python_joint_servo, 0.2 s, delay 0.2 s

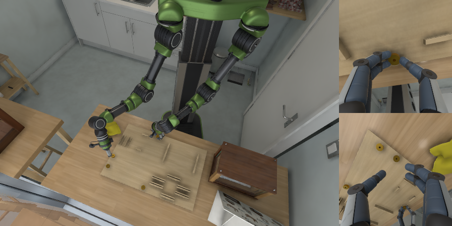R joints 42 28 74 36 -84 117, 559 -569 956, 0 0 -100, -92 -39 0, 41, tips 0 -30 145, 12 29 146, -12 29 146. L joints -51 31 50 40 -75 95, 397 -271 846, 1 0 -100, -61 -80 0, 16, tips 0 16 145, 12 -18 146, -12 -17 146. Torso joints 716. Base. Camera 979 -257 2038, -55 5 -83, 0 100 6
right.servo_j([0.738, 0.496, 1.286, 0.629, -1.463, 2.035])
right.gripper.move(0.041)
right.move_thumb(0.000, -0.030, 0.145)
right.move_index(0.012, 0.029, 0.146)
right.move_middle(-0.012, 0.029, 0.146)
left.servo_j([-0.883, 0.550, 0.874, 0.701, -1.304, 1.650])
left.gripper.move(0.016)
left.move_thumb(0.000, 0.016, 0.145)
left.move_index(0.012, -0.018, 0.146)
left.move_middle(-0.012, -0.017, 0.146)
torso.move(0.716)
base.move(0.000, 0.000, 0.000)

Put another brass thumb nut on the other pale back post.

right.servo_j([0.739, 0.492, 1.285, 0.630, -1.460, 2.031])
right.gripper.move(0.036)
right.move_thumb(0.000, -0.025, 0.145)
right.move_index(0.012, 0.025, 0.146)
right.move_middle(-0.012, 0.025, 0.146)
left.servo_j([-0.883, 0.543, 0.905, 0.697, -1.322, 1.666])
left.gripper.move(0.001)
left.move_thumb(0.000, 0.008, 0.141)
left.move_index(0.012, -0.010, 0.144)
left.move_middle(-0.012, -0.009, 0.143)
